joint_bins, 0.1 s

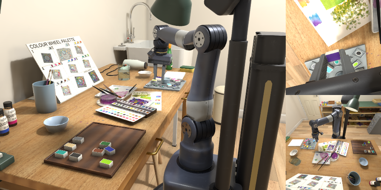R joints 43 0 85 -1 88 -134, 299 -230 83, 7 -9 -99, 100 2 7, 29. Torso joints 128. Base. Camera -57 970 402, 33 -89 -32, -94 -35 -1

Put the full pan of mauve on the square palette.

143 133 124 130 126 113 46 128 128 128 128
